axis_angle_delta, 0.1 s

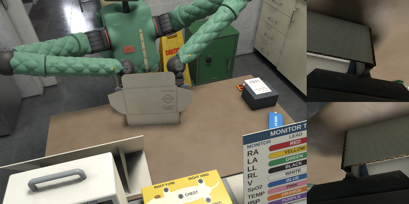R 618 -179 26, 45 -17 -88, 35 93 0, 10. L 703 40 25, 44 -16 -88, 35 94 0, 9. Base. Camera 1475 -290 832, -72 20 -67, 34 94 -8

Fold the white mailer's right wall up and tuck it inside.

right position: 0.0 0.0 -2.2; rotation: 0.09 -0.80 0.59 0.5; gripper: 2.3
left position: -0.1 -0.2 -2.0; rotation: -0.55 -0.82 -0.14 0.8; gripper: 0.9
base: 0.0 0.0 0.0
